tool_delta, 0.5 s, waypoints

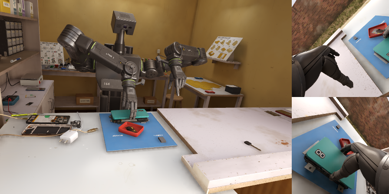R -33 339 783, -7 100 -2, 31 1 -95, 72, tips 12 -2 105, 20 82 105, 5 82 106, -9 36 47, -19 35 43. L 159 227 843, 0 100 1, -30 -1 95, 60, tips 13 11 103, 13 -88 104, 5 -37 62, -8 -34 55, -18 -33 50. Base. Camera 375, 4 31 95, 99 -12 0

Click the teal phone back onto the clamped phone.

R497500501500500500485t503535498i498481501m500483499r500500500l501499500 L501501500t500499500i500498500m500500500r500500500l501500499 B500500500
